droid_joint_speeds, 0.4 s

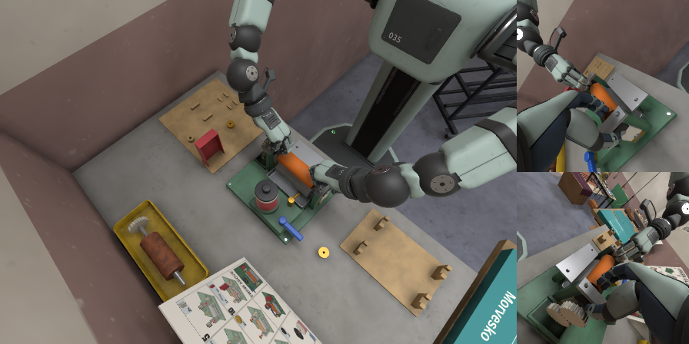R joints 128 17 24 90 -11 -39 -83, 519 -76 136, 2 1 -100, -1 100 1, 36, tips 12 14 105, 19 63 105, 5 63 105, -8 34 53. L joints 129 17 20 91 -15 -40 -80, 515 86 134, 0 -1 -100, -1 100 -1, 37, tips 12 -14 104, 20 -64 105, 6 -63 105, -8 -34 53. Torso joints 694. Base. Camera 779 166 715, -26 -34 -90, -72 69 -5

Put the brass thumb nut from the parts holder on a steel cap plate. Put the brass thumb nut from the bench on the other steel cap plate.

[0.03, 0.00, 0.00, 0.01, 0.01, -0.01, 0.01, 0.55, 0.000, 0.000, 0.000, 0.000, 0.001, 0.003, 0.000, 0.000, 0.000, 0.000, 0.000, 0.003, 0.05, 0.01, 0.01, 0.01, 0.00, -0.03, 0.02, 0.55, 0.000, -0.003, -0.001, 0.000, 0.000, 0.000, 0.000, 0.000, 0.000, 0.000, 0.000, 0.003, 0.000, 0.000, 0.000, 0.000]
